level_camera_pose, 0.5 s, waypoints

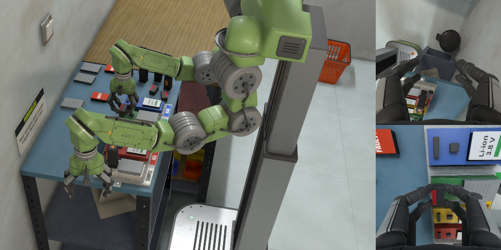R -145 1164 1358, 0 100 0, 99 0 -14, 17, tips 18 -16 145, 18 17 145, -18 17 145, -18 -17 145. L -193 1062 871, 0 100 0, -99 0 -13, 76, tips 18 46 146, 18 -46 147, -18 -46 147, -18 46 147. Base. Camera 1226, 6 67 74, 100 -9 0
R464791590500600500599500486017t500500500i500500500m500500500r500500500 L452766468500600500401500487076t500500500i500500500m500500500r500500500 B500500500

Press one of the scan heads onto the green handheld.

R464795589500600500599500486002t500525488i500465481m500464480r500535481 L452766468500600500401500487077i500499500m500499500
